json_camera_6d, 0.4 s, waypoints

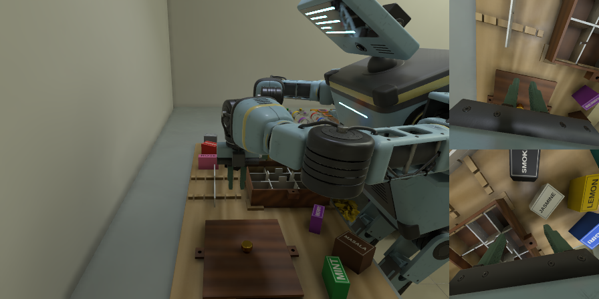R 159 7 1027, -1 92 39, 26 -37 89, 78. L 33 98 761, -2 92 39, 100 0 4, 21. Base. Camera 511, 2 -92 -39
{"right": {"position": [0.159, 0.007, 1.027], "rotation": [-0.965, -0.111, 0.236, 0.261, -0.373, 0.890], "gripper": 0.078}, "left": {"position": [0.033, 0.098, 0.761], "rotation": [-0.036, -0.391, 0.920, 0.999, 0.000, 0.039], "gripper": 0.021}, "base": [0.000, 0.000, 0.000]}

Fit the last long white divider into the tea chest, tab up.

{"right": {"position": [0.114, -0.031, 1.128], "rotation": [-0.732, -0.280, 0.621, 0.681, -0.276, 0.678], "gripper": 0.092}, "left": {"position": [-0.007, 0.070, 0.863], "rotation": [-0.035, -0.400, 0.916, 0.999, 0.003, 0.040], "gripper": 0.021}, "base": [-0.001, 0.000, 0.000]}
